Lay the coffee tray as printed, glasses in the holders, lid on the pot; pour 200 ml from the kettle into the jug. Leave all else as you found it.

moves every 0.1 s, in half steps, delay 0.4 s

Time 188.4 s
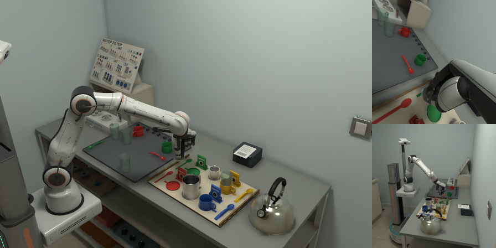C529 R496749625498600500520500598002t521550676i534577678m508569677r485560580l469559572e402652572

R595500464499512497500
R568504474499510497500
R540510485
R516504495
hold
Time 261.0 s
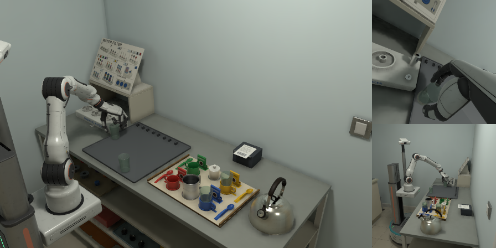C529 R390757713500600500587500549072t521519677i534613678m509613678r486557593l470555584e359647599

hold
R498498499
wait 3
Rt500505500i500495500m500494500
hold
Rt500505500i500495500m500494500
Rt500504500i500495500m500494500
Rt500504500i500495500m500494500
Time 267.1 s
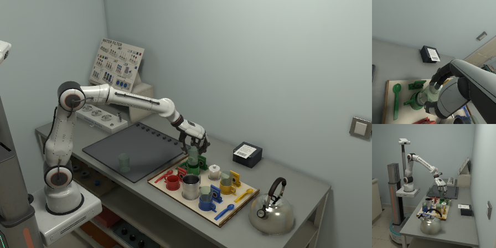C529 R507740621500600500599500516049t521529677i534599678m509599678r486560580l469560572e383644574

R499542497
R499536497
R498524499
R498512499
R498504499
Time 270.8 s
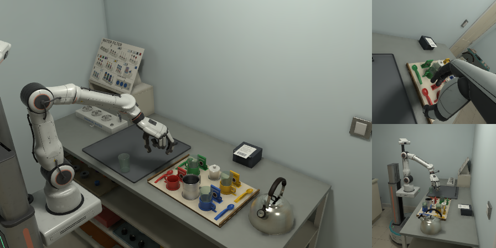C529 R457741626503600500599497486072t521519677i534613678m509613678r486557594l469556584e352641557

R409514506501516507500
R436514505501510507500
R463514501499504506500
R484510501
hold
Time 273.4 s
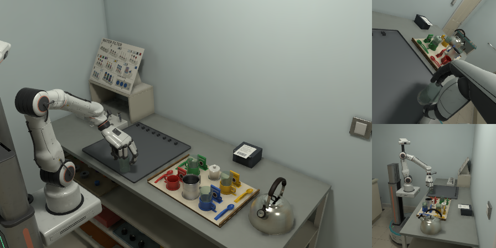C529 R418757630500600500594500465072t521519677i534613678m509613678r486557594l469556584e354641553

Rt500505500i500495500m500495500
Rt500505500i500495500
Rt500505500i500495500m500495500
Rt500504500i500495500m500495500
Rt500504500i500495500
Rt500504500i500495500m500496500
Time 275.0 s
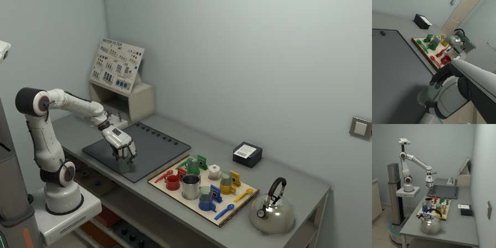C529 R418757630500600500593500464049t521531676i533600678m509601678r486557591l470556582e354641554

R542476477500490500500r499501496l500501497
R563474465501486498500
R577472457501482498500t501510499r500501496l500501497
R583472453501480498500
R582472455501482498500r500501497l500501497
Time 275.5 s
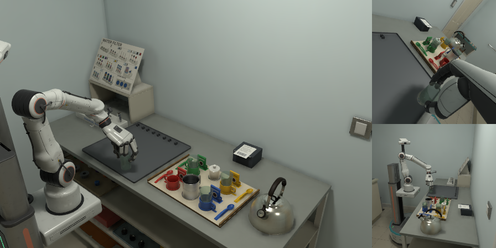C529 R423751628500600500595500468049t521531676i534601678m509601678r486558585l470558577e351642549

R579474456499484497500r499502498
R576476458500484496500
R572476461500484496500
R576476458500482496500
R585474454500480496500
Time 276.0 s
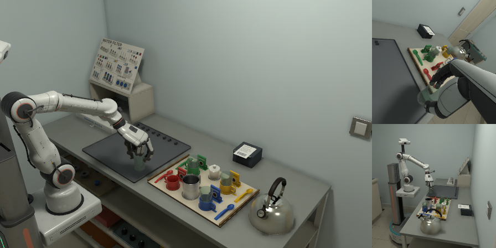C529 R444744615498600500599502485049t521531677i534601678m509601678r486559580l469559573e342643548

R591476451499480497500
R592480449499480497500
R588490453502482496500
R575500460502484496500
R551512470500490496500
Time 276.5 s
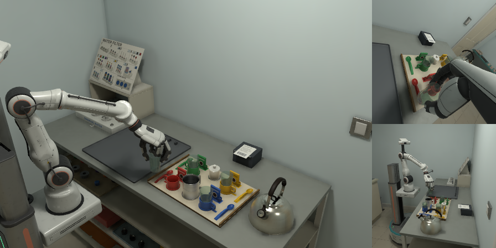C529 R465738603498600500600502503049t521531677i534601678m509601678r486560580l469560572e343642558

R526518484500496496500
R507512495
R501504498499500497500
hold
hold
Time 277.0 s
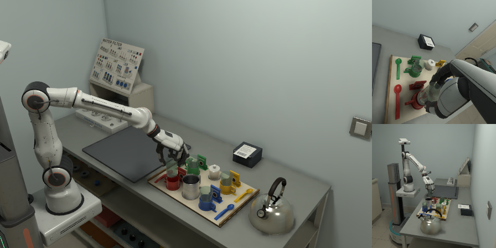C529 R482740594499600500599501516049t521531677i534601678m509601678r486560580l469560572e355640564

hold
R497506501497500496500
R494516503497500494500
R492526503498500495500
R495534502500500496500
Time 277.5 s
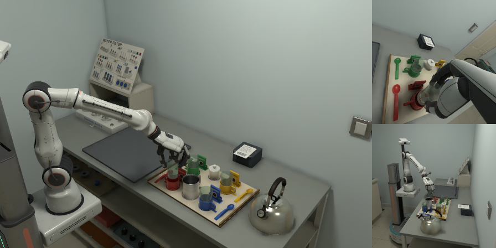C529 R482740594500600500599500516049t521531677i534601678m509601678r486560580l469560572e355640564

R497540501
R500540500
R500530500
R498522499
R498516499
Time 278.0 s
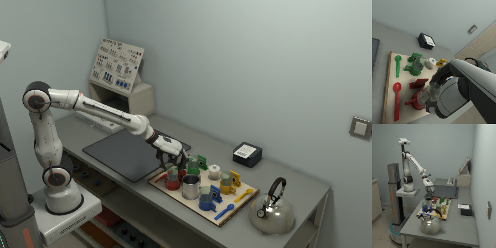C529 R481748594504600499599496516049t521531677i534601678m509601678r486560580l469560572e356640564

R498510499
hold
Ri499494499m500495498r500501499
hold
hold
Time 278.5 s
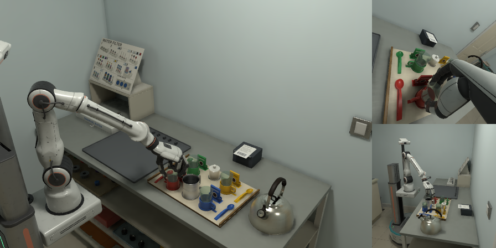C529 R481755594504600499599496516049t521531677i534601678m509601678r486560580l469560572e359640564

Rt501505499i500497499m500498499
Rt500501500i501500500m500500501r500499500
Rt500499500i500501500m500501500
R500500500t500498500i500502500m500502500
Rt500498500i499502500m500502500
Rt500497500i500503500m500503500r500501500
Rt500493500i500508500m500507500r500498503l501498505
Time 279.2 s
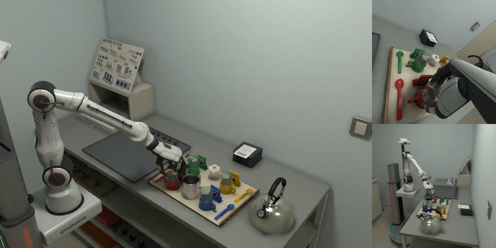C529 R481755594504600499599496516051t521530677i535602678m509602678r486560580l469559572e359640564

Ri500507500r500498509l500498504
Rr500498506l501497508
Rr500499504l500499505
Rr500500503l500500504
Rr500500503l500500502
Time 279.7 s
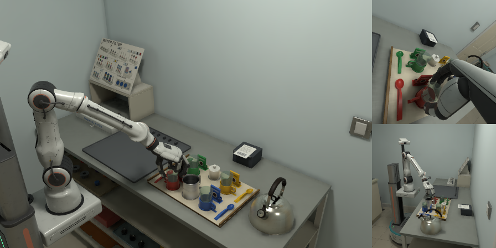C529 R481755594504600499599496516065t521523677i534610678m509610678r486558584l469558576e360640564

R500494500r500500503l501500502
R500482500r500500503l501500502
R498462499r500500503l501500502
R498438499r500500503
R500424500l500499501
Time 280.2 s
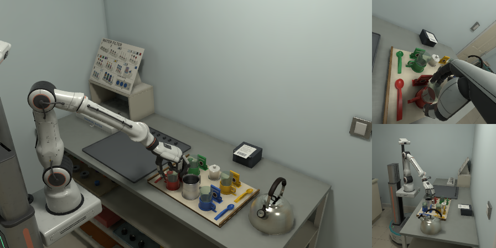C529 R481754594504600499599496516067t521522677i534611678m509611678r486557590l469556582e359640564

R500418500l500499501
R500432500
R500454500
R500476500
hold
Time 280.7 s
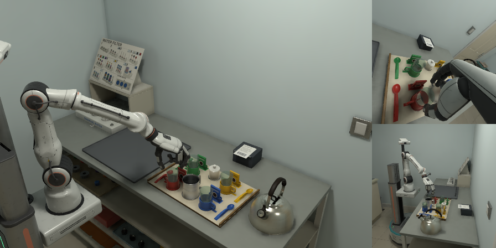C529 R481738594505600499599496516067t521522677i534611678m509611678r486557594l470556584e352640563

R500498500
hold
hold
B500498500
B500493500
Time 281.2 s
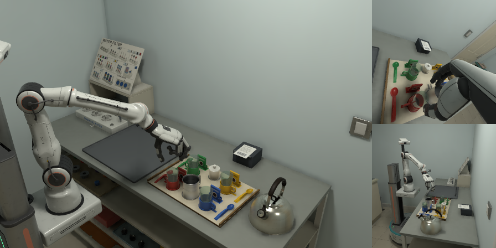C529 R481731594504600499599496516067t521522677i534611678m509611678r486557594l470555585e350641562

B500485500
B500476500
B500469500
B500462500
B500455500
B500449500
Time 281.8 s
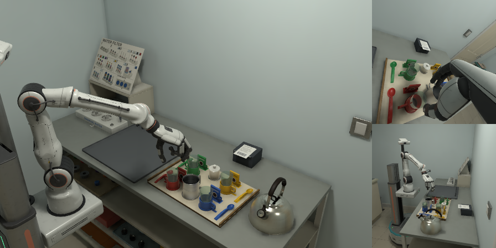C529 R486731591505600498599496516067t521522677i534611678m509611678r486557594l470555585e354641558

B500444500
B500440500
B500436500
B500432499
B500430499
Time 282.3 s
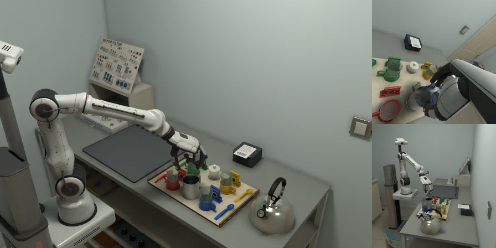C529 R508732572504600498599496516067t521522677i534611678m509611678r486557594l470555585e374641542

B500429500
B500429500
B500429500
B500432500
B500434500
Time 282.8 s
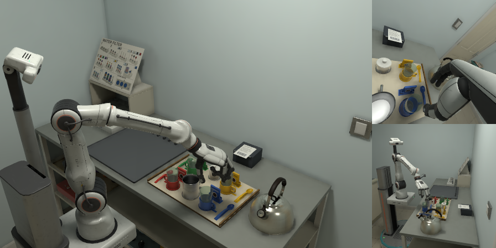C529 R536732547504600499599496516067t521522677i534611678m509611678r486557594l470555585e401641518

B500437500
B500441500
B500447500
B500453500
B500459499
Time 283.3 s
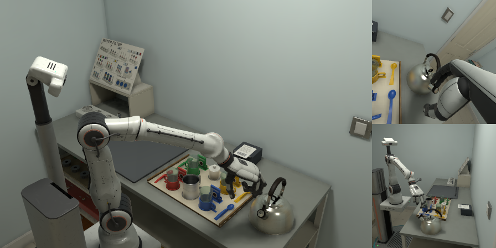C529 R561732525504600499599496515067t521522677i534611678m509611678r486557594l470555585e430641493

B500466499
B500473500
B500481500
B500489500
hold
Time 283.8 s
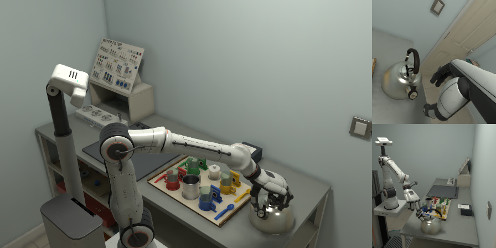C529 R581732508504600499599496515067t521522677i534611678m509611678r486557594l470555585e448641477

hold
hold
Rt500498501i499503501m500497499
Rt500489502i497514502m498480489
Rt500476501i493522501m498463467
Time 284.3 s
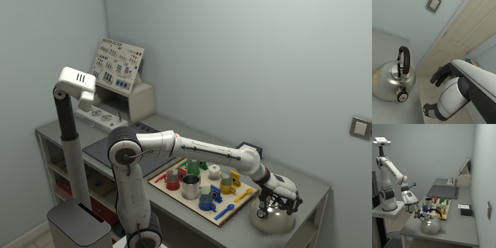C529 R584732505504600499599496515067t521522677i534611678m509611678r486557594l470555585e452641474

Rt500472499i492529498m500459443
Rt500474497i491520498m502474443
Ri494514497m502490470
Rm501497490
Rm500500495
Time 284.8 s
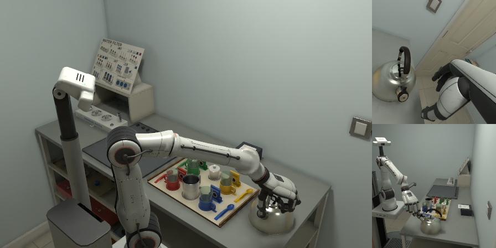C529 R584732505504600499599496515083t521499678i527635679m507571642r486557594l470555585e452641474

hold
hold
hold
hold
hold
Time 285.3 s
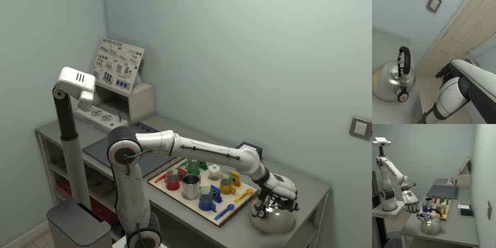C529 R584732505504600499599496515099t521484675i521647677m509562606r486557594l470555585e452641474

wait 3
R495500504500506500500t500509501i500494501
R493500510501516503500t500515501i500489501
R487502516501526503500t500515501i500489501
R484502523499534502500t500512500i500492499
R479502527499540502500t500513500i500492499
R480500530499546502500t500513500i500490499
R478502534501552503500t500513500i500489500
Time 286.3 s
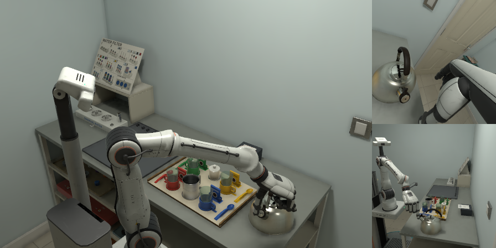C529 R582732508503600499600497501077t521500677i522634679m509562605r486557594l470555585e452641473

R475504534501554503500t500511500i500487500
R475506534501554503500t500510500i500487500
R477510531501548503500t500509500i500488500
R484516523500532504500t500509500i500488500
R490518511500516504500t500509500i500495500
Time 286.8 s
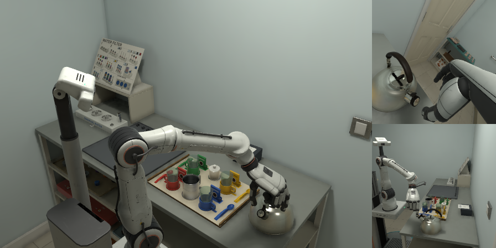C529 R577732516502600500591498460052t521517677i522619678m509562605r486557594l470555585e458640474

R495512504501508503500t500502500i500495500
Rt500503500
Rt500502499i500495499r500500499l501500499
Rt501513498i501487498m500500496r500500497l501501497
R499502497t500502500i500498500m499500500r499500500l501500500
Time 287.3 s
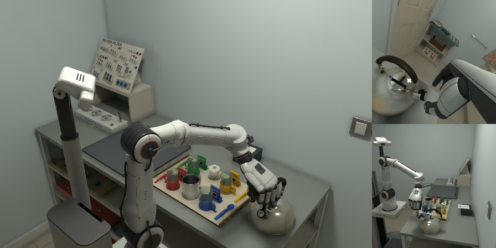C529 R573736521501600500577499437032t521530677i522604678m509562605r486557594l470555585e465640479

R501510498t501508499i501493499m500500498r500500498l500500499
R503518499t500494501i499506501m500500503r500500502l500500502
R505526498t500495501l500500501
R506532497
R506532497
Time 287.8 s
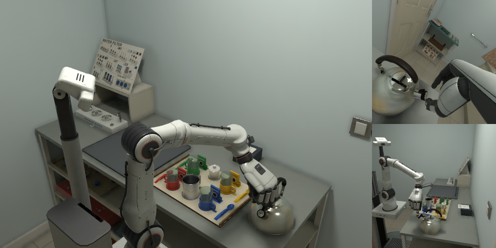C529 R573737521500600500577500437021t522537676i522596677m508562604r486557593l470556584e465640479

R504530497500502500500
R503526499
R500522500
R498516499
R498512499
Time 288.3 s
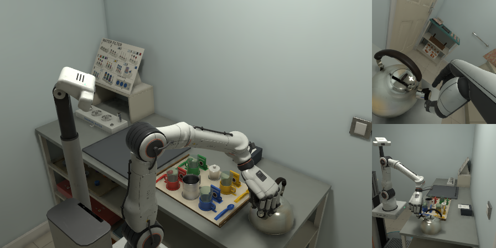C529 R575745521500600500577500436028t522532677i522600678m509562606r486557594l470555585e469641482

R498506499
R500502500
hold
hold
hold
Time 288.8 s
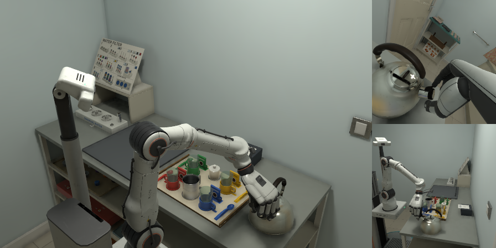C529 R575750521500600500577500436028t522532677i522600678m509562606r486557594l470555585e471641483

hold
R499498497
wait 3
Rt500506500i500496500
hold
Rt500506500i500496500
Rt499500500i499496500
Ri499496500
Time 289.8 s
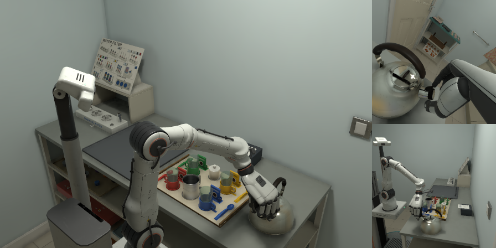C529 R575750521500600500577500436026t522533677i522600678m509562606r486557594l470555585e471641483

Ri500495500
Ri500495500
Ri500495500
Ri500495500
Ri500494500
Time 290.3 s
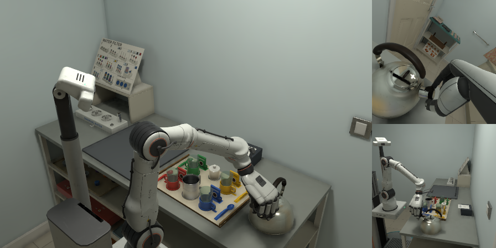C529 R575750521500600500577500436021t521535677i522594678m509562606r486557594l470555585e471641483

Rt500504499i500497499
Rt501509498i501494498m500500498r500500498l500500498
Rt501513497i502490496m500499495r500500496l501500496
R498498499t501514497i502488496m500499495r500500496
R498494499m500500495r500500496l501501496
R499488497m500500495r500500496l501501496
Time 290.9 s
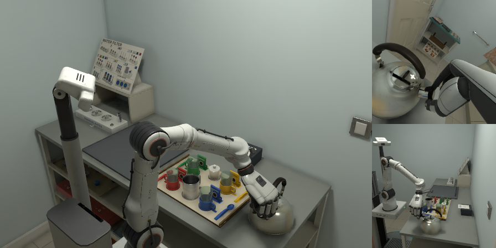C529 R575750520500600500577500436018t521536677i522588678m509562606r486557594l470555585e471641483

R499482497r500500496
R500478500m500500496r500501496l500501497
R501476503m500500496r500501496l500501497
R504478505
R505480507m500500496r499501497l500501497
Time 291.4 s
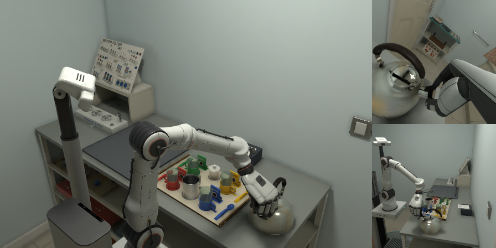C529 R575748520500600500577500436016t521538676i522588678m509561598r486557587l470557578e470641482

R507484508t501509498i501492498m500501496r499501497
R505488507t501510498i501491498r499502498l500501498
Rt501508499i501493499m500502498r500502498l500501499
Rt501507499i501492498r500502499
Rt501509498i501491497r500502499
